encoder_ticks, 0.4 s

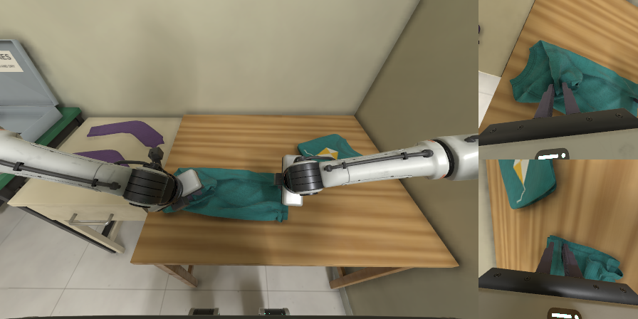R joints 85 35 -115 115 40 -71 11, 495 -147 27, 52 -5 -85, -85 7 -53, 23. L joints 97 40 -126 126 42 -60 -49, 442 146 40, 46 -8 -88, 38 -88 28, 22. Torso joints 336. Base. Head 0 49. Camera 148 0 542, 66 0 -75, 0 -100 0
3015,2448,744,3358,2499,1244,2177,23,3150,2500,609,3483,2529,1370,1495,22,336,0,0,2048,2049,2603

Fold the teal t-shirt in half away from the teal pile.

3046,2473,773,3433,2542,1192,2199,27,3221,2527,621,3540,2604,1350,1460,27,336,0,0,2048,2049,2603
